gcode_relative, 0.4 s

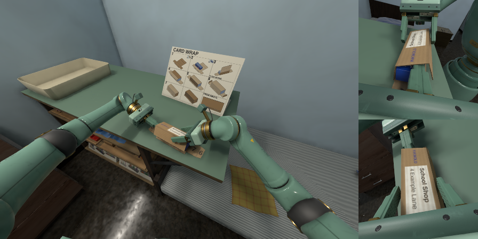R 511 70 58, 18 81 -56, 91 -35 -21, 70. L 542 175 52, -34 -89 -30, -93 36 0, 0. Base. Camera 199 14 456, 70 13 -70, 18 -98 0

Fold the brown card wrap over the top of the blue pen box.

T1 G91 G1 X2.6 Y-0.1 Z-7.2 A-3.5 B-9.0 C0.6 S58.7
T2 G91 G1 X-0.3 Y1.6 Z6.9
